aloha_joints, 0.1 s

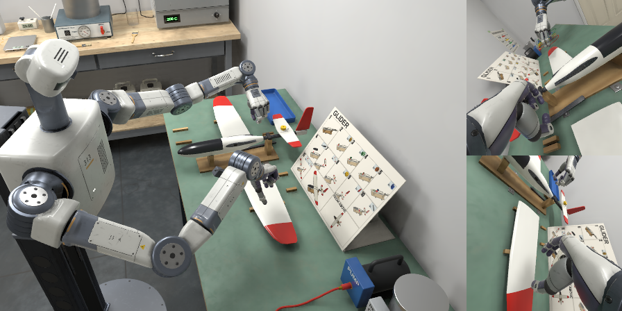R joints 66 4 -60 77 55 -68 -27, 616 122 118, 34 -6 -94, 15 99 -1, 64, tips 15 7 125, 23 86 125, 6 86 125, -10 40 66, -21 39 60. L joints 54 52 -8 39 87 -102 -90, 565 545 109, 14 -18 -97, -40 89 -23, 12, tips 17 -27 106, 18 -64 108, 6 -44 74, -10 -40 66, -21 -39 60. Torso joints 704. Base. Camera 600 -806 1000, -8 78 -62, 100 9 -1
[0.938, 0.905, -0.144, 0.683, 1.519, -1.772, -1.574, 0.12, 0.017, -0.027, 0.106, 0.018, -0.064, 0.108, 0.006, -0.044, 0.074, -0.010, -0.040, 0.066, -0.021, -0.039, 0.060, 1.150, 0.069, -1.054, 1.338, 0.968, -1.186, -0.477, 0.66, 0.015, 0.007, 0.125, 0.023, 0.086, 0.125, 0.006, 0.086, 0.125, -0.010, 0.040, 0.066, -0.021, 0.039, 0.060, 0.704, 0.000, 0.000, 0.000]

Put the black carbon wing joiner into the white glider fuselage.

[0.931, 0.904, -0.141, 0.688, 1.520, -1.769, -1.573, 0.10, 0.017, -0.029, 0.106, 0.018, -0.065, 0.108, 0.006, -0.044, 0.075, -0.010, -0.040, 0.065, -0.021, -0.039, 0.060, 1.150, 0.069, -1.054, 1.338, 0.968, -1.186, -0.477, 0.66, 0.015, 0.007, 0.125, 0.023, 0.086, 0.125, 0.006, 0.086, 0.125, -0.010, 0.040, 0.066, -0.021, 0.039, 0.059, 0.704, 0.000, 0.000, 0.000]
